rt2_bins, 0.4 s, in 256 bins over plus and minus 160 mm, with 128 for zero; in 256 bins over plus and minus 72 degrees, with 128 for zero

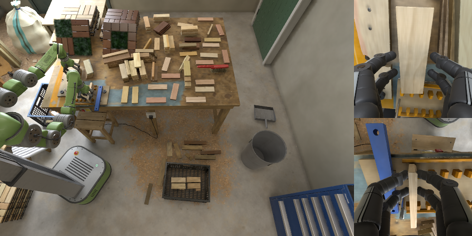R 529 7 830, 0 2 -100, -50 87 2, 9, tips 19 -13 146, 18 13 146, -18 12 147, -18 -13 146. L 665 269 830, 0 0 -100, 60 -80 0, 60, tips 18 38 147, 18 -38 147, -18 -38 146, -18 38 147. Base. Camera 127 -971 2091, 40 20 -89, 47 -88 2

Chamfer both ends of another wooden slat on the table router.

0 128 128 119 128 128 128 255 128 128 128 128 128 128 128 128 128 128 128 128 128 128 128 128 128 128 194 128 113 124 128 148 122 128 148 122 128 108 122 128 128 128
